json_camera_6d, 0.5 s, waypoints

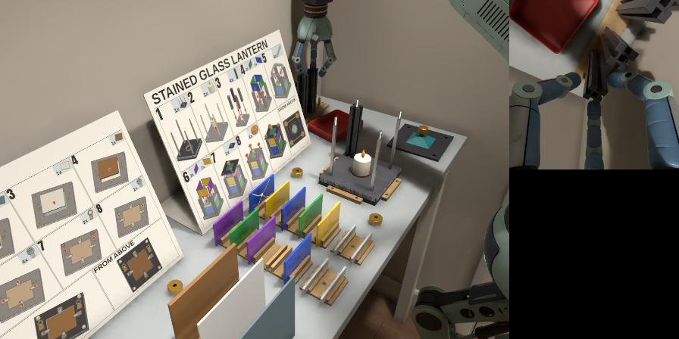R 162 -275 1198, 4 81 58, -80 -33 50, 37, tips 0 -26 146, 23 14 147, -23 13 146. Base. Camera 1396, -3 -81 -58
{"arm": {"position": [0.162, -0.275, 1.198], "rotation": [-0.599, 0.483, -0.638, -0.800, -0.326, 0.504], "gripper": 0.037, "thumb": [0.000, -0.026, 0.146], "index": [0.023, 0.014, 0.147], "middle": [-0.023, 0.013, 0.146]}, "base": [0.000, 0.000, 0.000]}

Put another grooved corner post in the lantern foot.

{"arm": {"position": [0.162, -0.276, 1.197], "rotation": [-0.606, 0.481, -0.633, -0.794, -0.332, 0.508], "gripper": 0.020, "thumb": [0.000, -0.017, 0.147], "index": [0.015, 0.008, 0.147], "middle": [-0.016, 0.009, 0.147]}, "base": [0.000, 0.000, 0.000]}
